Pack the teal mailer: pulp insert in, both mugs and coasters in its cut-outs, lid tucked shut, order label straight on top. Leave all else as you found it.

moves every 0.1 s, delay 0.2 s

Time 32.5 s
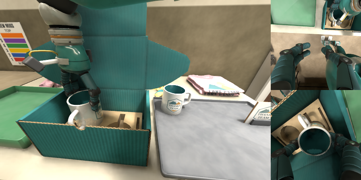C529 R462543312499600499416500555071t500453645i512541647m488540646e529478280 L426483280500600500600500490029t500524645i512477646m488477646e365448244 E506529

R504517503t500507500i500493499m500494500
Rt500499500i500500499m500501500
Rt500498500i500502500m500502500
Rt500497500i500503500m500503500
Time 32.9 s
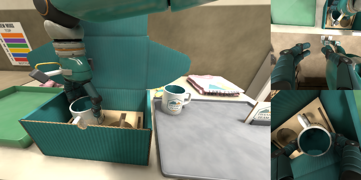C529 R463548313499600499416500555073t500451645i512542647m488541646e529480279 L426483280500600500600500490029t500524645i512477646m488477646e365448244 E506529

Rt500497500i500504500m500504500
Rt500496500i500507500m500509500
Rm500507500
Rt500500501
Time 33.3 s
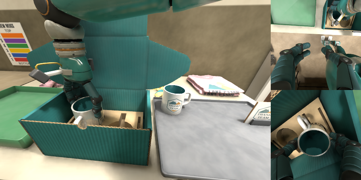C529 R463548313499600499416500555081t500447645i512546647m488546646e530481279 L426483280500600500600500490029t500524645i512477646m488477646e365448244 E506529

Rt500503500
hold
Rt500502500
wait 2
R500490500t500501500
R500479500t500497500i500505500m500504500
